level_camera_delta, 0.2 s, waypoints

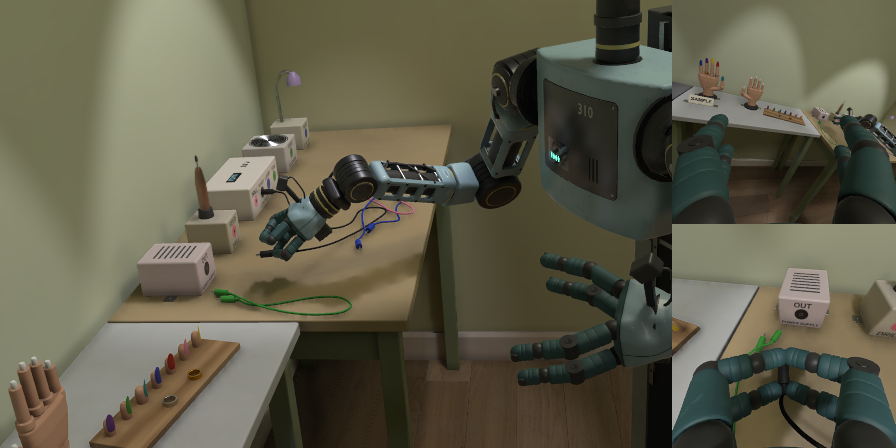R -207 648 1498, -84 55 0, 1 0 100, 0, tips 19 -4 109, 19 6 110, -19 9 109, -19 -10 109. L 166 457 806, -89 7 46, 41 -32 85, 112, tips 19 66 131, 19 -66 131, -19 -66 131, -19 66 131. Base. Camera 1528, -4 38 93, 99 11 0

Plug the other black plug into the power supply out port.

R452510523501514502500t500505496i500491494m500493495r500507495 L500500500 B500500500
